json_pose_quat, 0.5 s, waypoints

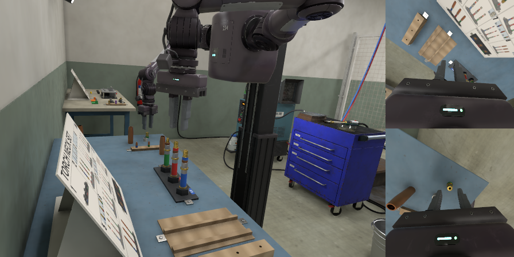R 326 -397 66, 0 0 -100, -84 -55 0, 38. L 449 399 286, 0 0 -100, 63 -78 0, 20. Base. Camera 665 958 434, -40 -88 -25, -92 39 8
{"right": {"position": [0.326, -0.397, 0.066], "rotation": [0.002, 0.880, -0.475, -0.001], "gripper": 0.038}, "left": {"position": [0.449, 0.399, 0.286], "rotation": [0.002, 0.943, 0.332, 0.000], "gripper": 0.020}, "base": [0.000, 0.000, 0.000]}

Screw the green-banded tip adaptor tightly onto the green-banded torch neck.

{"right": {"position": [0.327, -0.396, 0.020], "rotation": [-0.002, 0.880, -0.475, 0.001]}}
